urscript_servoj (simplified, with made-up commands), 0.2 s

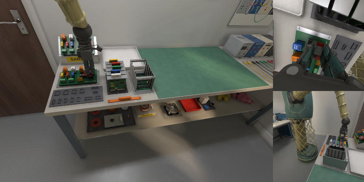R joints 115 -5 -7 92 21 -25 65, 774 -235 83, -2 0 -100, -99 -13 2, 23. Torso joints 807. Base. Camera 112 -412 580, 69 -13 -71, -9 -99 9
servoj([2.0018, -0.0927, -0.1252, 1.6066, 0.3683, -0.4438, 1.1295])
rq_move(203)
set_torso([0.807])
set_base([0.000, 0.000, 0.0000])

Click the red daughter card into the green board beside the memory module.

servoj([1.9837, -0.1015, -0.1287, 1.5662, 0.3710, -0.4582, 1.1401])
rq_move(225)
set_base([0.000, 0.000, 0.0002])
